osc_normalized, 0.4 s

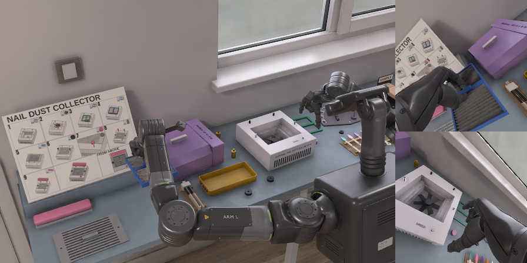R 580 -190 151, 0 0 -100, 100 -2 0, 68, tips 15 -9 123, 17 104 124, 6 44 78, -10 40 66, -22 39 60. L 580 474 169, 0 0 -100, -100 -1 0, 6, tips 15 -36 124, 24 -58 125, 6 -57 125, -10 -40 59, -20 -38 54. Base. Camera -550 809 1099, 75 -34 -57, -43 -90 -2

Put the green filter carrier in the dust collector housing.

[0.045, -0.005, -0.006, 0.000, 0.000, 0.000, -0.22, 0.001, 0.074, 0.014, 0.001, -0.077, 0.013, 0.001, 0.002, -0.008, 0.000, 0.000, 0.000, 0.000, 0.000, 0.000, 0.000, 0.000, 0.000, 0.000, 0.000, 0.000, 1.00, 0.000, 0.000, 0.000, 0.000, 0.000, 0.000, 0.000, 0.000, 0.000, 0.000, 0.000, 0.000, 0.000, 0.000, 0.000, 0.000, 0.000, 0.000]
